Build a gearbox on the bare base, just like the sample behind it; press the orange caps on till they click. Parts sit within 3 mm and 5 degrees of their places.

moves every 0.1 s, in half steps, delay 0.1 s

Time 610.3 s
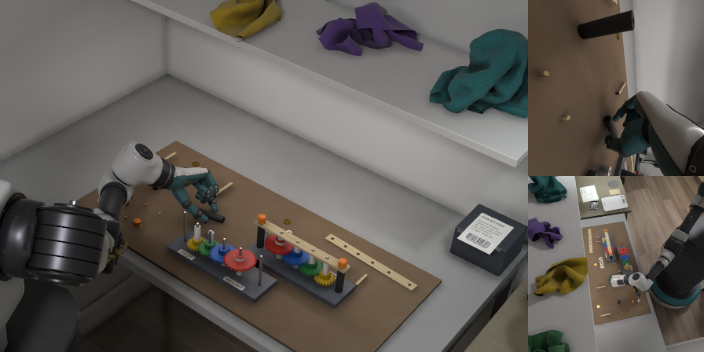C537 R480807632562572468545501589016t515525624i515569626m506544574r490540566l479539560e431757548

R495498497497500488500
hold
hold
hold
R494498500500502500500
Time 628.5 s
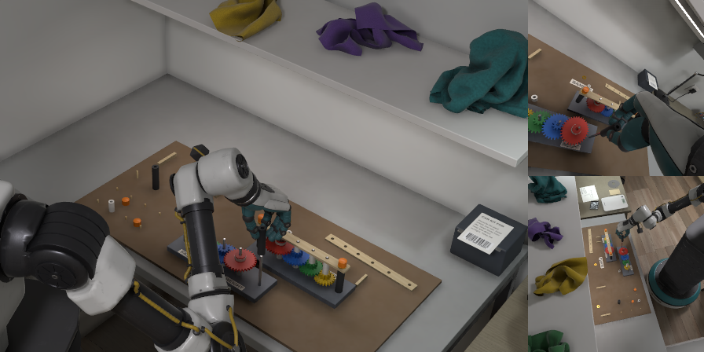C537 R507773576500600500578500563008t515535624i521557626m504558625r487552622l473554610e484770494

R499512502
R498516499
R497522497
R498532499
R498542499
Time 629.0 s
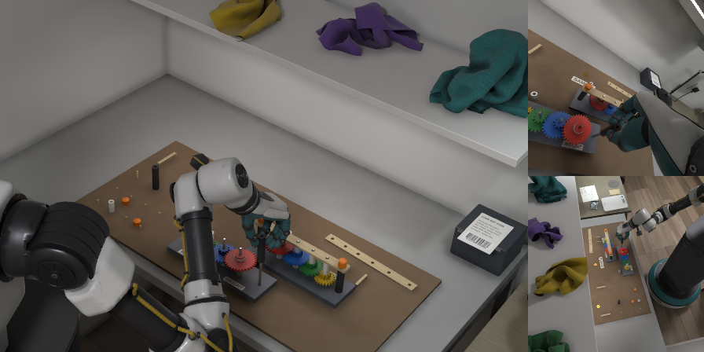C537 R507779576500600500578500563008t515535624i521557626m504558625r487552622l473554610e481772492

R498546499
R498546499
R498540499
R498534499
R498524499
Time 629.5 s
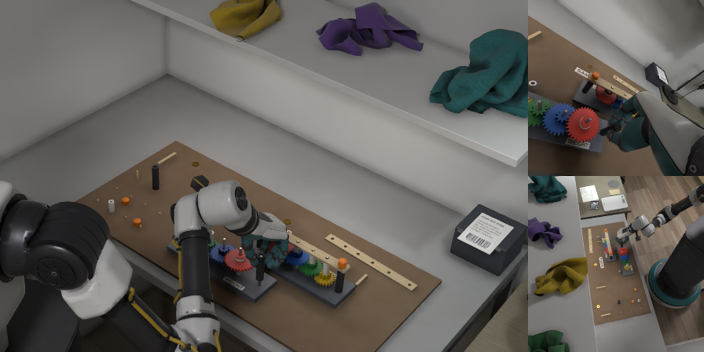C537 R507791576500600500578500563008t515535624i521557626m504559625r487552622l473554610e477776487

R498516499
hold
hold
hold
Rt500502500i500498500m500499500
Rt501500500i500499500m500499500
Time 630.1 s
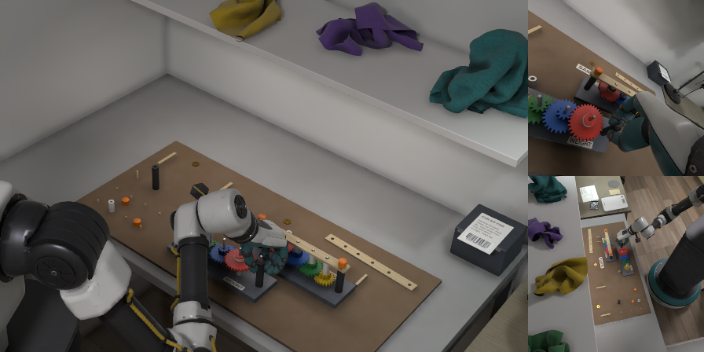C537 R507793575500600500578500563009t515535624i522557626m503559625r487552622l473554610e475776487

Rt500498500i500502500m500502500r500502500l500502500
Rt500496500i500504500m500504500r500505500l500505500
Rt500493499i500509499m500507499r500508499l500512500
Rt500495500r500512500l501508500
Ri499504500m500502500l501507500
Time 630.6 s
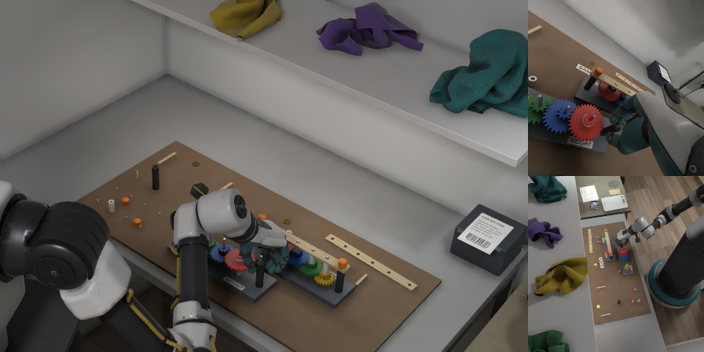C537 R507793575500600500578500563022t515529624i522565625m503565625r487560621l473564610e475776487

Rl500504500
hold
Rm501500500
R498482501
R498454499
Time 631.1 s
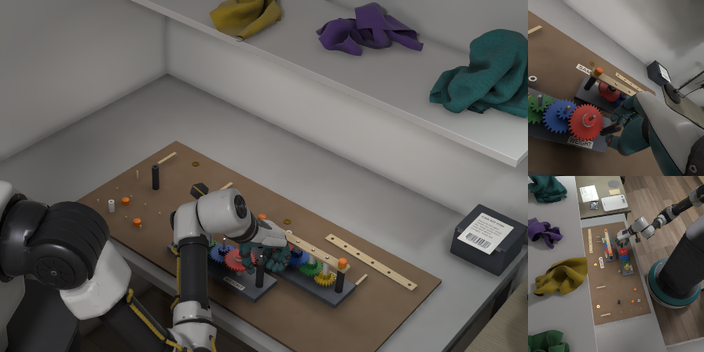C537 R507792575500600500578500563023t515528625i521566626m504565625r487566622l473567610e476776487

R504436515500496500500
R515438546500488500500
R526454576500482500500
R531476593500476500500
R536496600500474500500
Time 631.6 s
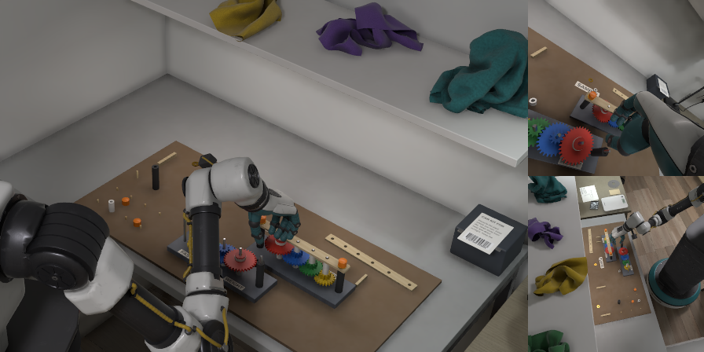C537 R512780589500600500570501572023t515528625i521566626m504565625r487566622l473567610e479771504

R536510600502474499500
R534522594502476499500
R532534587501478498500
R525544572501482498500
R518552555502486499500
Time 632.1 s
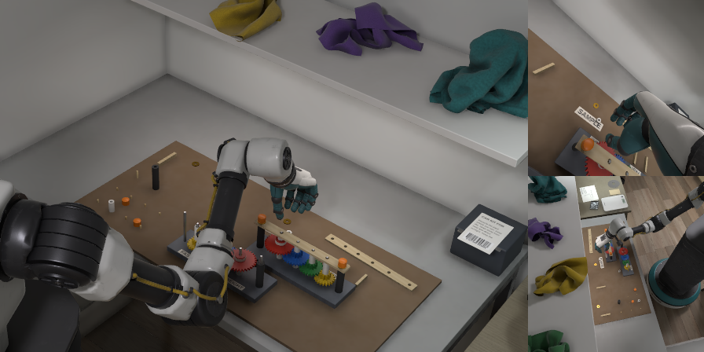C537 R522788614499600499553501585023t515528625i521566626m504565625r487566622l473567610e476764525

R512552534502490499500
R505550517
R500536506
R498516501501500498500
hold
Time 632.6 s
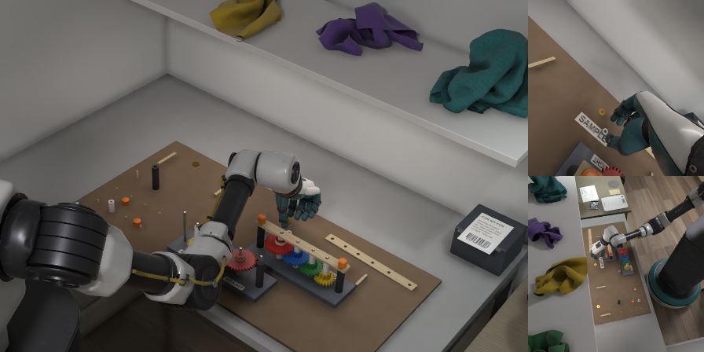C537 R524799619500600499549501587023t515528625i521566626m504565625r487566622l473567610e474762529

hold
R496510499
R495524497
R495532497
R497528497
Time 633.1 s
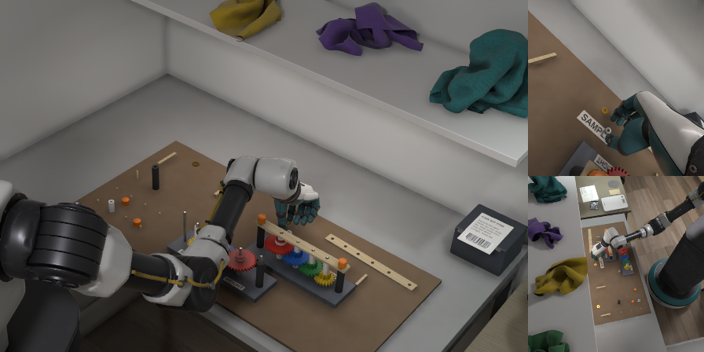C537 R524804619500600500549500587023t515528625i521566626m504565625r487566622l473567610e472763528

R498522499
R498514499
R498504499
hold
R499498496
Ri501499499
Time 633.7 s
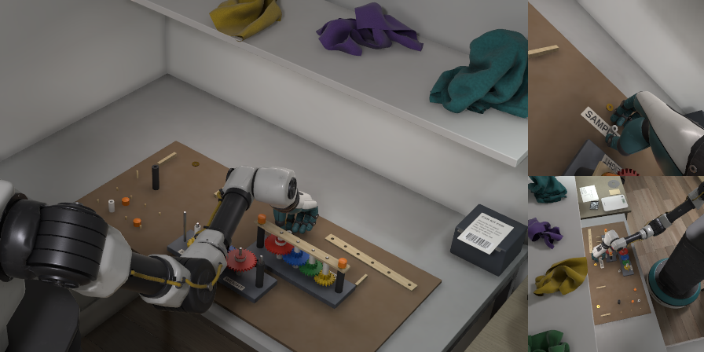C537 R523808619500600500549500587023t515528625i521566626m504565625r487566622l473567610e472764528

Rt500506500i500493500m500495500r500495500l500494500
Ri500494500
R498498499t500506500i500495500m500495500r500495500l500494500
Rt500506500i500495500m500495500r500495500l500496500
Rt500502499i500498499m499500500r500495500
Rt501506498i500496499m500499499r500497500
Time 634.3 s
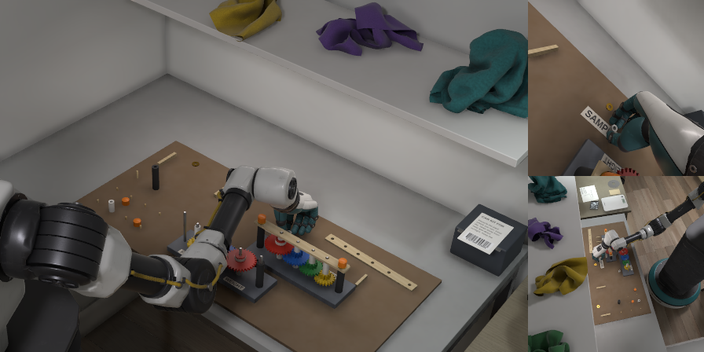C537 R523807619500600500549500587010t515534625i521558626m504558625r487559622l472560610e472764528

Rt501506498i500496499m500498499
Rr500497500l500498500
Rr500495500l500495500
Rt500504499
Rm500499500
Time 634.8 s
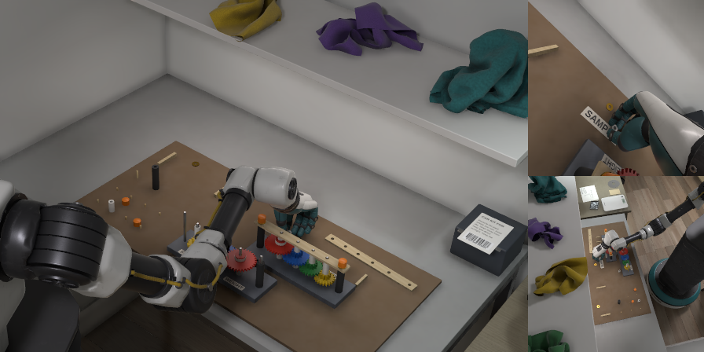C537 R524808619500600500549500587006t515536624i521556625m504558625r487553622l472556610e472764528

R498494499
R498484499
R498468499
R498450499
R497438497
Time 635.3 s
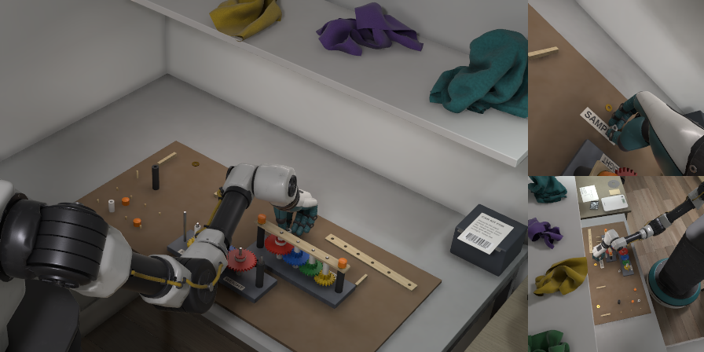C537 R523804619500600500549500587006t515537624i521556625m504558625r487552622l472554610e473763528

R491426490
R483418478
R469418459500498500500
R456428442
R446448428500498500500
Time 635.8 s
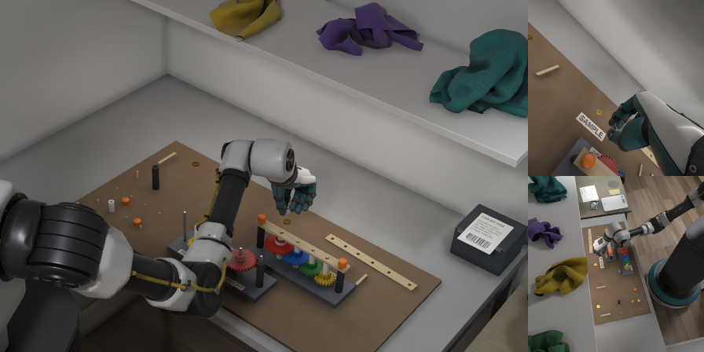C537 R519785613501600500549499587006t515537624i521556625m504558625r487552622l472554610e476766522

R438466418
R438486418499496502500
R442498423
R449508432
R453514441498498501500
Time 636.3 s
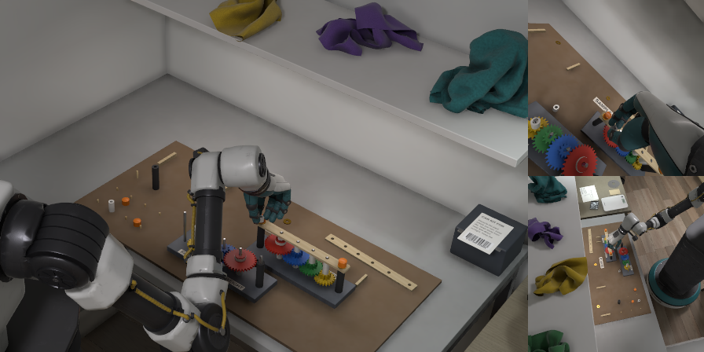C537 R504780593501600501547499588006t515537624i521556625m504558625r487552622l472554610e478773501

R463516452
R470514463
R484508480
hold
hold
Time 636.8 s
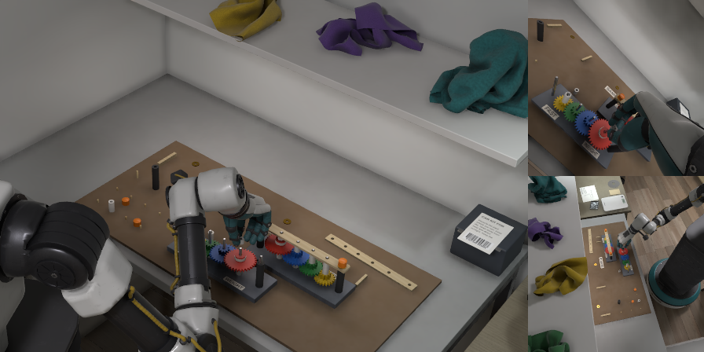C537 R497784583500600500546500589006t515537624i521556625m504558625r487552622l472554610e477775492

hold
R498504499
R498512499
R498514499
R498512499
